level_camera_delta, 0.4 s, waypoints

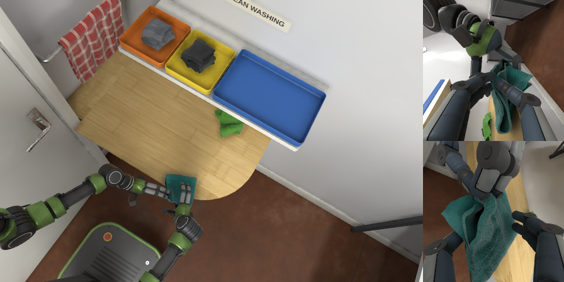R 14 1268 258, -5 45 89, 32 -84 44, 64, tips 0 -41 146, 12 40 147, -12 39 147. L -49 1238 239, 96 12 -24, -12 99 3, 0, tips 0 9 146, 12 -4 147, -12 -6 148. Base. Camera 1284, 11 93 36, 99 -11 0

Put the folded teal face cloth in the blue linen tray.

R500500500500500500501t500500500i500500500m500500500 L495512504503500513501t500492497i500507497m500508496
